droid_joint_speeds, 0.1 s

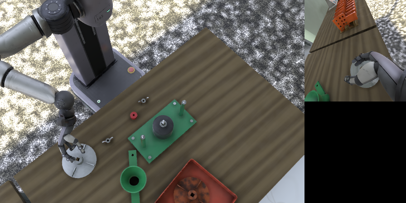R joints 88 106 75 127 27 64 13, 428 -456 97, 93 -10 -37, -30 -77 -56, 42, tips 12 12 105, 20 67 105, 5 67 105, -8 34 55. Torso joints 712. Base. Camera 771 -437 1139, -25 28 -93, 74 67 0

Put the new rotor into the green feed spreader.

[-0.06, -0.36, -0.02, -0.13, 0.06, 0.70, -0.16, 0.47, 0.000, 0.000, 0.000, 0.000, 0.000, 0.000, 0.000, 0.000, 0.000, 0.000, 0.000, 0.000, 0.000, 0.000, 0.000, 0.00]
